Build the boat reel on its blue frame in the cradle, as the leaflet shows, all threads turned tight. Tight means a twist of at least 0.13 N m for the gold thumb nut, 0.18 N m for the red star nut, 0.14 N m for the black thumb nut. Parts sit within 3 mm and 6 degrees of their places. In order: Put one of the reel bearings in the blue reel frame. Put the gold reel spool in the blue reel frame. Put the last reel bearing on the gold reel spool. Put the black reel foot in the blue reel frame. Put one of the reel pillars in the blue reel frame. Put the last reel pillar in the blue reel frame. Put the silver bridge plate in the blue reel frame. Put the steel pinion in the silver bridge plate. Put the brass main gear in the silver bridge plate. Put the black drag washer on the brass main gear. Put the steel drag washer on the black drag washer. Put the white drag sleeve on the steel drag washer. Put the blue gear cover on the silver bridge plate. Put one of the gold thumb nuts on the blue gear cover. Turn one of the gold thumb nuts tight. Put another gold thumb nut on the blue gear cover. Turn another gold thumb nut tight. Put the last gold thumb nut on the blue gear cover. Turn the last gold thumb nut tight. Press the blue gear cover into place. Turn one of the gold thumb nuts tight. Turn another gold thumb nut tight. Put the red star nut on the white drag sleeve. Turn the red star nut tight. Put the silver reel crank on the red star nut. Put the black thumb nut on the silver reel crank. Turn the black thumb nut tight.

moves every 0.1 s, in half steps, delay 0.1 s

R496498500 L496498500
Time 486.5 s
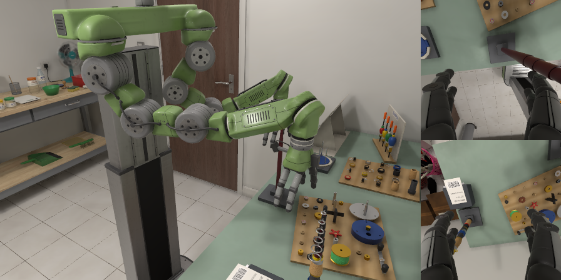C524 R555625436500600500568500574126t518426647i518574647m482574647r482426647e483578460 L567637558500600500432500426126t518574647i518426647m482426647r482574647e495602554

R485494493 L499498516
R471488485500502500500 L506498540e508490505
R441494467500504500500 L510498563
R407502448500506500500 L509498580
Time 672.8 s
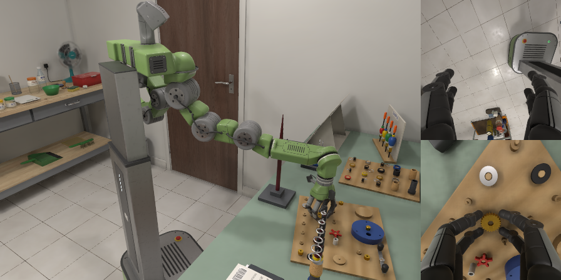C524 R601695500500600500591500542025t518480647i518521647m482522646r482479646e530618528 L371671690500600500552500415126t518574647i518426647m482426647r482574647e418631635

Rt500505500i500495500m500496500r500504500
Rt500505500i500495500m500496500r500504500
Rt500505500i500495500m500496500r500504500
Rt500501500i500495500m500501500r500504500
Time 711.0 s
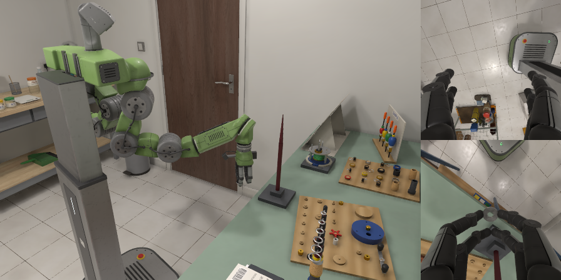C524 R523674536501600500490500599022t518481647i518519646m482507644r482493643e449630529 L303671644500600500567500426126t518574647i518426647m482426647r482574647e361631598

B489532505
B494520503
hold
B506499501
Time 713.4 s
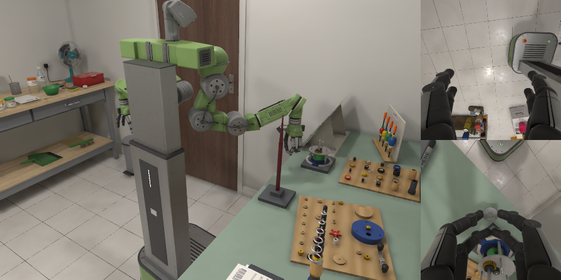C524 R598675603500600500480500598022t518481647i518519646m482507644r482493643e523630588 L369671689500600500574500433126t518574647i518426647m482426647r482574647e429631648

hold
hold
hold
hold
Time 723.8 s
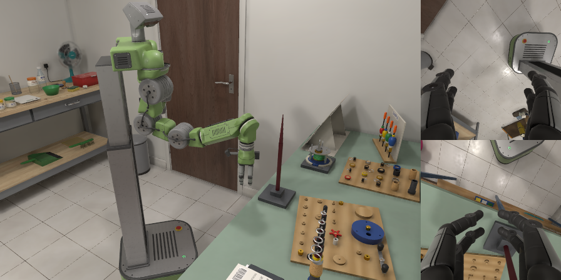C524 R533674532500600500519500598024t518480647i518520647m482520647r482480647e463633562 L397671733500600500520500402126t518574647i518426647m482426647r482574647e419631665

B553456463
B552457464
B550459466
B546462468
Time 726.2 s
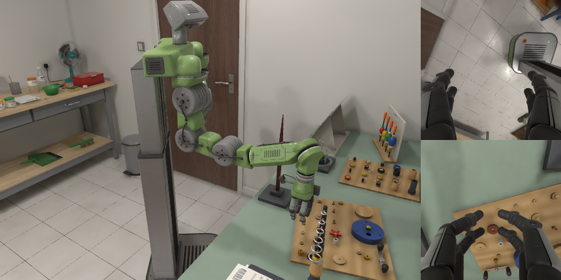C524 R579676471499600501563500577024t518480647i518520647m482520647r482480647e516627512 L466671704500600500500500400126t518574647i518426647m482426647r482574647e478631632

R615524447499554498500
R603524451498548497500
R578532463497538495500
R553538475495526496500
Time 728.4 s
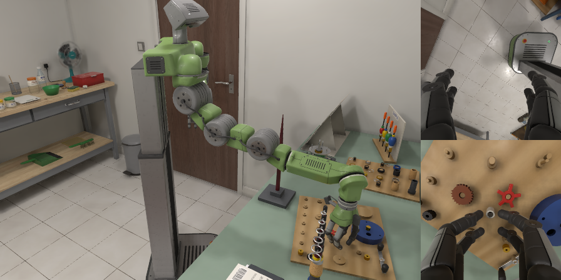C524 R605693460500600500589500546024t518480647i518520647m482520647r482480647e541615499 L467671704500600500500500400126t518574647i518426647m482426647r482574647e478631632

Rt500505500m500495500r500505500
Rt500505500i500495500m500494500r500505500
Rt500505500i500495500m500494500r500505500
Rt500506500i500495500m500494500r500505500
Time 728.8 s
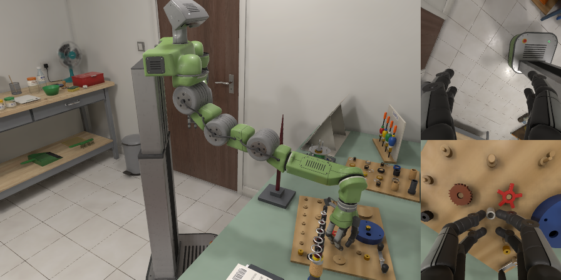C524 R606694459500600500589500546014t518485647i518515647m482515647r482485647e541615499 L467671704500600500500500400126t518574647i518426647m482426647r482574647e478631632

Rt500500499i500500499m500494500r500505500
Ri500500499m500494500r500505500
Rm500494500r500505500
Rr500505500
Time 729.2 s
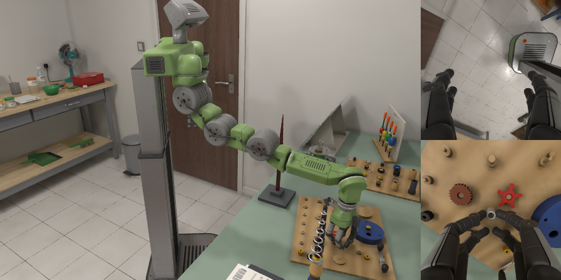C524 R606694460500600500589500546014t518486647i518516647m482509647r482490647e541615499 L467671704500600500500500400126t518574647i518426647m482426647r482574647e478631632

Rt500502500i500497499m500497499r500502499
Rt500505498i500492497m500493496r500507496
Rt500509497i500487495m500488493r500511494
Rt500509496i500487495m500487493r500512494
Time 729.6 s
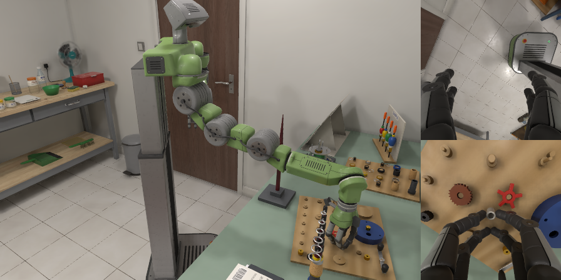C524 R606694459500600500589500546013t518486646i518515646m482506647r482493647e541615499 L467671704500600500500500400126t518574647i518426647m482426647r482574647e478631632

hold
hold
hold
hold
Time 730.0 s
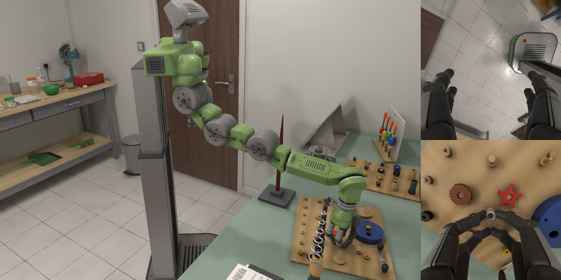C524 R606694459500600500589500546011t518487646i518514646m482505646r482493646e541615499 L467671704500600500500500400126t518574647i518426647m482426647r482574647e478631632

R497496502
hold
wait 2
R498484501
R497472502502498499500
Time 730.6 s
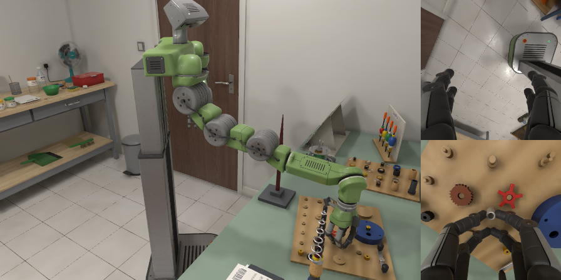C524 R605694460500600500589500546011t518487646i518514646m482505646r482493646e540615499 L467671704500600500500500400126t518574647i518426647m482426647r482574647e478631632

R484454509502490499500
R465446520500480500500
R435448536500460500500
R411456550500444500500
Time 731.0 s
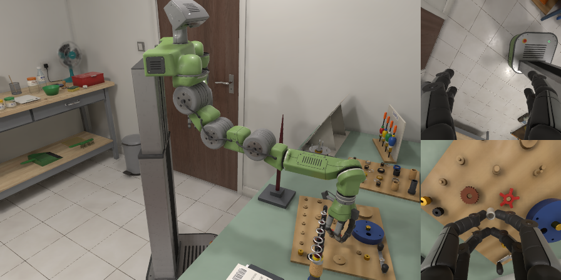C524 R601684462501600500583499555011t518487646i518514646m482505646r482493646e532618503 L467671704500600500500500400126t518574647i518426647m482426647r482574647e478631632

R391462559501432502500
R382464564501424502500
R380466565499422503500
R387470561499426503500
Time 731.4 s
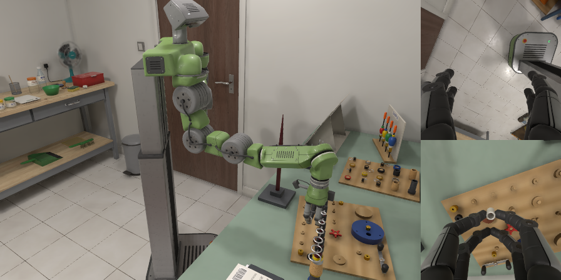C524 R579676474502600499547500588011t518487646i518514646m482505646r482493646e510627516 L466671704500600500500500400126t518574647i518426647m482426647r482574647e478631632

R412482547502442503500e431516541
R441496531502462503500e457514526
R469504515502480503500e479508512
Re495500503
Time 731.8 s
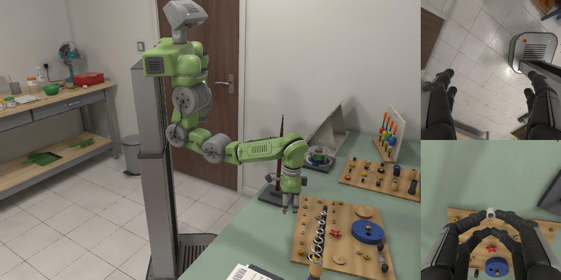C524 R563673482502600499514501599011t518487646i518514646m482505646r482493646e500630522 L466671704500600500500500400126t518574647i518426647m482426647r482574647e478632632

hold
hold
hold
hold
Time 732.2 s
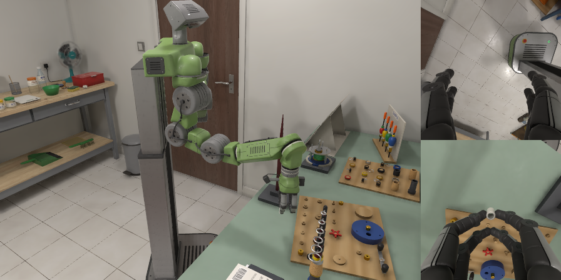C524 R562674482500600500511500599011t518487646i518514646m482505646r482493646e499630523 L467671704500600500500500400126t518574647i518426647m482426647r482574647e478631632

B499501500
B497507499
B493517498
B488528497
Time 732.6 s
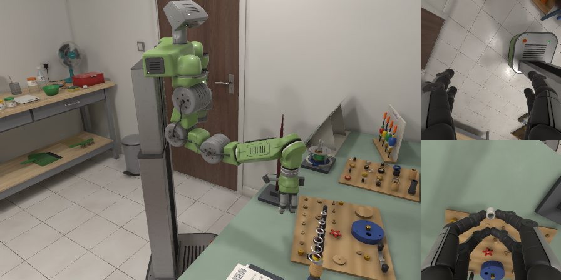C524 R562674483500600500511500599011t518487646i518514646m482505646r482493646e499630524 L466671705500600500500500400126t518574647i518426647m482426647r482574647e477631633

B483538496
B479547494
R495494507 B477554493
B475559493
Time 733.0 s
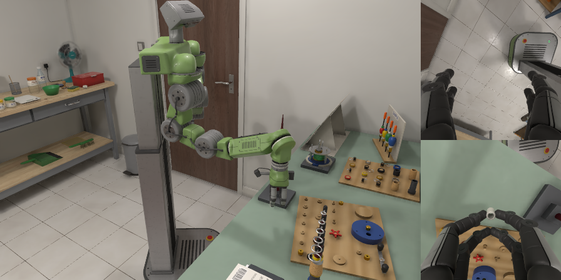C524 R553674499500600500513500599011t518487646i518514646m482505646r482493646e488630544 L460671722500600500498500400126t518574647i518426647m482426647r482574647e469632653

B473562493
B472563493
B472563492
B473562493
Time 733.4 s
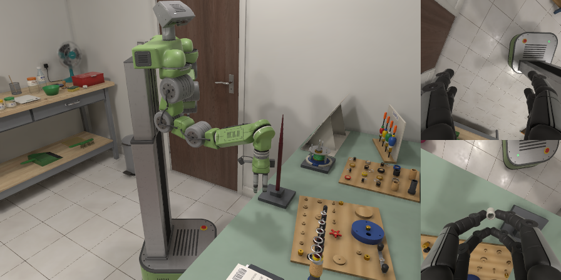C524 R540674523500600500515500599011t518487646i518514646m482505646r482493646e477630569 L452671748500600500496500400126t518574647i518426647m482426647r482574647e460631679

B475559493
B477553494
B480546494
B483538495
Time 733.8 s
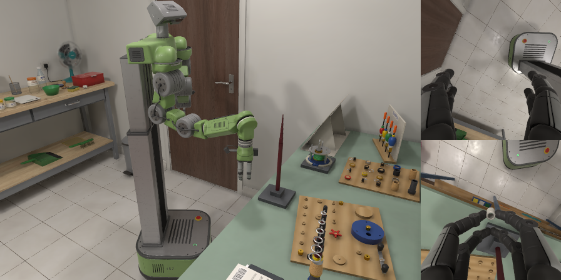C524 R529673544500600500516500599011t518487646i518514646m482505646r482493646e469630587 L445671770500600500494500400126t518574647i518426647m482426647r482574647e453631697

B487529497
B492519498
hold
B505502506
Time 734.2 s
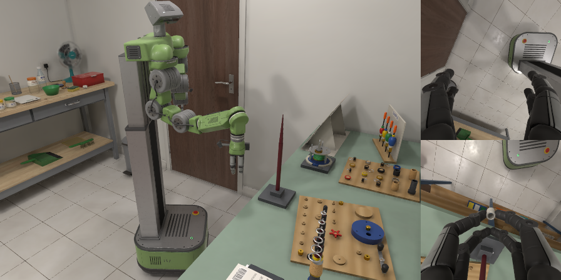C524 R523673556500600500517500598011t518487646i518514646m482505646r482493646e463630600 L442671783500600500493500400126t518574647i518426647m482426647r482574647e449631710

B517502519
B530505534
B542507546
B550509556
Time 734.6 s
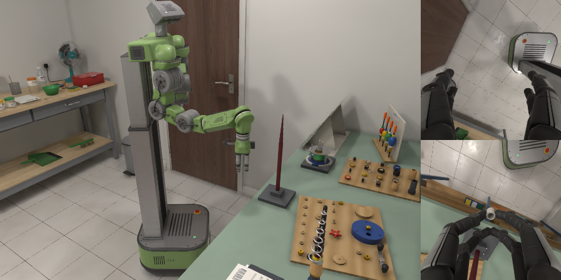C524 R537674562501600500511499599011t518487646i518514646m482505646r482493646e479630604 L441670784500600500500500400126t518574647i518426647m482426647r482574647e456631713

B555510562
B555510562
B552509559
B546508552
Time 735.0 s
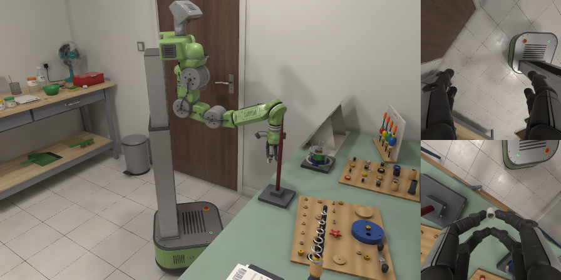C524 R574674585500600500496500600011t518487646i518514646m482505646r482493646e504630614 L445671789500600500515500401126t518574647i518426647m482426647r482574647e466631719

B536506542
B525504529
B512502514
hold
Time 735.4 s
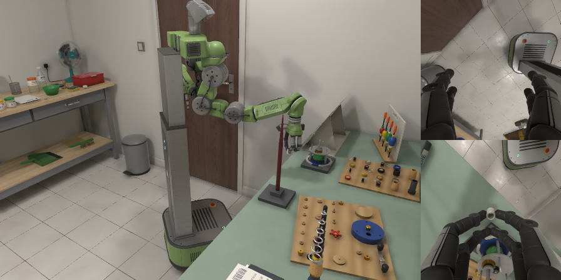C524 R599674606500600500483500599011t518487646i518514646m482505646r482493646e526630627 L445671792500600500528500404126t518574647i518426647m482426647r482574647e475631726

hold
hold
hold
hold
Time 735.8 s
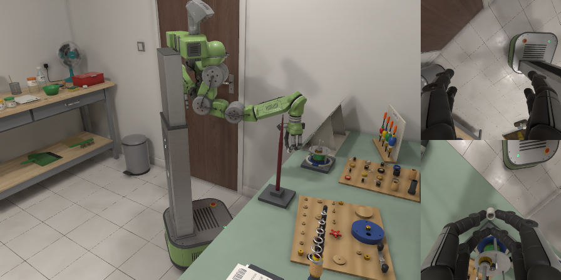C524 R598673606501600500483500598011t518487646i518514646m482505646r482493646e527630627 L444671792500600500528500404126t518574647i518426647m482426647r482574647e476631726

hold
hold
hold
hold
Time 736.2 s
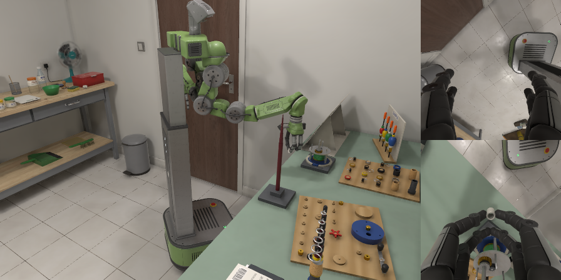C524 R599674607500600500482500598011t518487646i518514646m482505646r482493646e527630627 L445671792500600500528500404126t518574647i518426647m482426647r482574647e476631726

R516468500500496500500e523488495
R542436503500492500500e551468490
R579410507500488500500
R605402509500484500500
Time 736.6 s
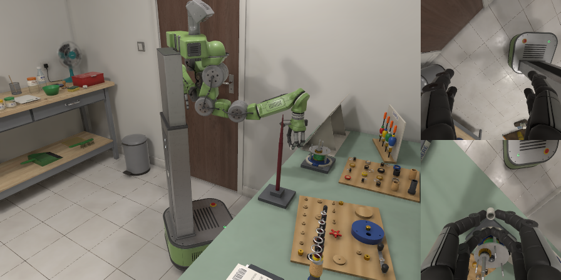C524 R603667607500600500480500598011t518487646i518514646m482505646r482493646e532627626 L444671792500600500528500404126t518574647i518426647m482426647r482574647e476631726

R623420511500480500500
R630454511500478498500
R611486510500480498500
R575506505499486496500
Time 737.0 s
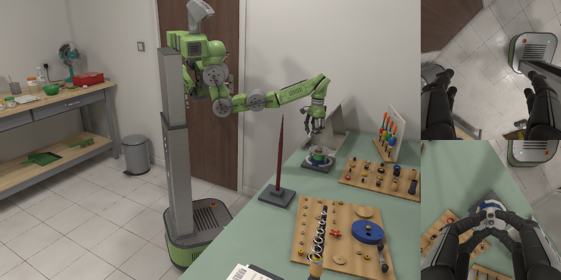C524 R627652609499600500467499594011t518487646i518514646m482505646r482493646e556612624 L445671792500600500528500404126t518574647i518426647m482426647r482574647e476631726

R535516502
R511514502
R500508500
hold
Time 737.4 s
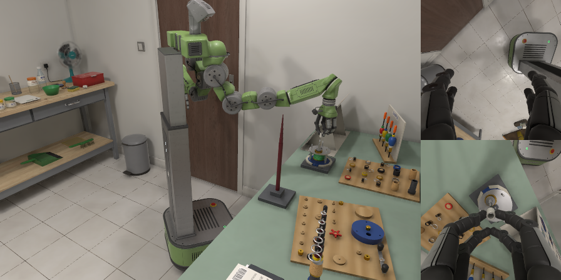C524 R638654610500600500461500592011t518487646i518514646m482505646r482493646e565611623 L445671792500600500528500404126t518574647i518426647m482426647r482574647e476631726

R498500500500498500500
R498500500
hold
hold
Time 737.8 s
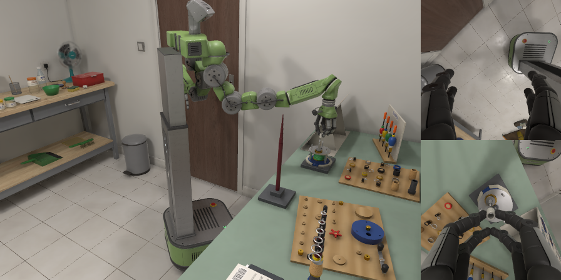C524 R638655610500600500460500592011t518487646i518514646m482505646r482493646e565611623 L445671792500600500528500404126t518574647i518426647m482426647r482574647e476631726

hold
R491502498
R487506495
R489514496
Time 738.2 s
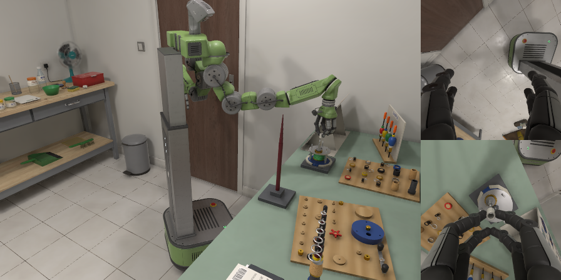C524 R637656610500600500460500592011t518487646i518514646m482505646r482493646e563612623 L445671792500600500528500404126t518574647i518426647m482426647r482574647e476631726

R494522499
R498526500
R498526500
R498518500
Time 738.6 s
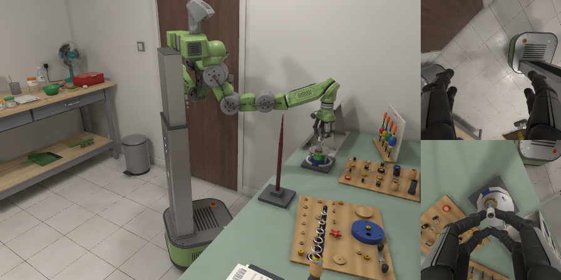C524 R637660609500600500460500592011t518487646i518514646m482505646r482493646e563616623 L445671792500600500528500404126t518574647i518426647m482426647r482574647e476631726

R496512501
R498504500
hold
hold
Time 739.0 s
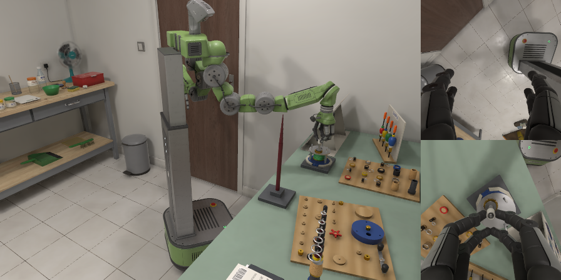C524 R637663609500600500460500592011t518487646i518514646m482505646r482493646e563617623 L445671792500600500528500404126t518574647i518426647m482426647r482574647e476631726

hold
R498506500
R498518500
R496530501
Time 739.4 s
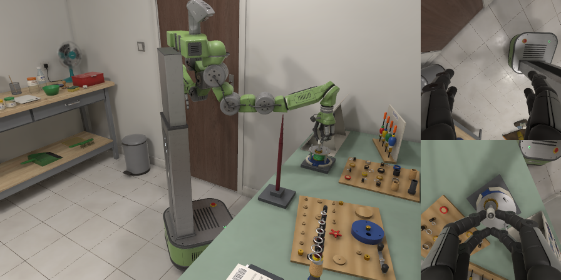C524 R637663609500600500460500592011t518487646i518514646m482505646r482493646e563617623 L445671792500600500528500404126t518574647i518426647m482426647r482574647e476631726

R496536501
R498526498
R498514500t500507498i500491497m500491496r500509496
R498504500t500502499i500497499m500497499r500503499
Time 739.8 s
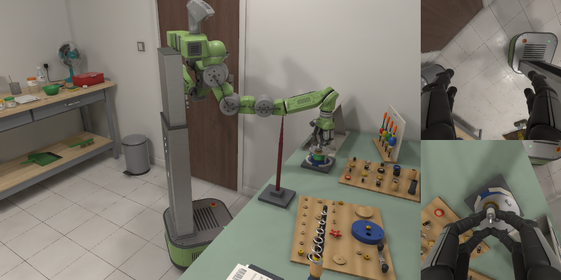C524 R637670609500600500460500592011t518487646i518514646m482505646r482493646e562621623 L445671792500600500528500404126t518574647i518426647m482426647r482574647e476631726

Rt500499500i500501500m500501500r500499500
Rt500499500i500501500m500501500r500499500
Rt500498500i500502500m500502500r500498500
Rt500498500i500502500m500502500r500498500
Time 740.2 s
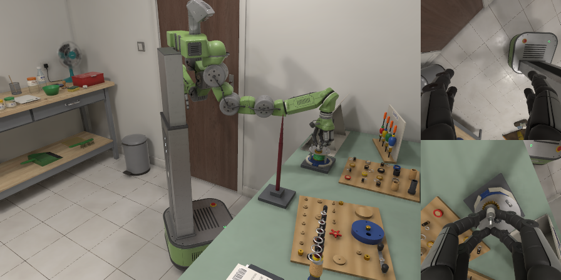C524 R637671609500600500460500592014t518485646i518515646m482506646r482492646e562621623 L445671792500600500528500404126t518574647i518426647m482426647r482574647e476631726

Rt500495500i500505500m500506500r500493500
Rm500511500r500491500
Rt500498500i500502500r500492500
Rm500508500
